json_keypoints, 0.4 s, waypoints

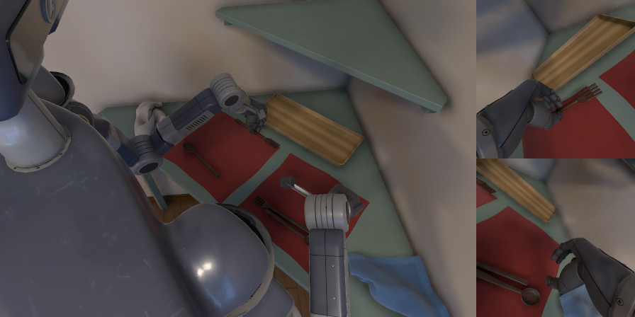R 403 -248 92, 0 0 -100, 100 -2 0, 35, tips 14 22 125, 24 72 125, 6 71 126, -10 40 66, -21 40 59. L 529 95 60, -9 0 -100, -100 3 9, 6, tips 15 -36 124, 24 -56 125, 7 -57 125, -10 -42 56, -22 -42 51. Base. Camera 30 -307 776, 42 41 -81, 65 -76 -5
{"right": {"points": [402.4, -248.5, 211.8, 375.4, -247.8, 91.8, 430.0, -248.6, 91.9], "thumb": [14.5, 22.0, 124.6], "index": [23.5, 71.8, 125.4], "middle": [6.0, 71.4, 125.7], "ring": [-9.9, 39.9, 66.1], "little": [-21.1, 39.5, 59.4]}, "left": {"points": [539.9, 94.7, 179.6, 516.2, 95.6, 61.3, 541.7, 94.8, 58.9], "thumb": [15.3, -35.7, 124.0], "index": [24.0, -55.8, 125.1], "middle": [6.6, -56.8, 125.1], "ring": [-10.1, -42.1, 56.2], "little": [-22.0, -42.2, 51.0]}, "base": [0.0, 0.0, 0.000]}

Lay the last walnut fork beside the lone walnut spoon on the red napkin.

{"right": {"points": [402.4, -248.2, 212.0, 375.3, -247.6, 91.9, 430.1, -248.5, 92.1], "thumb": [14.6, 21.7, 124.7], "index": [23.5, 71.9, 125.3], "middle": [6.0, 71.4, 125.6], "ring": [-10.0, 40.1, 65.5], "little": [-21.2, 39.5, 59.1]}, "left": {"points": [437.6, 125.6, 174.2, 399.5, 128.3, 60.0, 418.9, 126.9, 55.3], "thumb": [16.9, -49.6, 119.2], "index": [21.9, -48.3, 122.6], "middle": [6.0, -50.2, 122.2], "ring": [-10.6, -41.6, 56.8], "little": [-21.3, -41.4, 51.5]}}
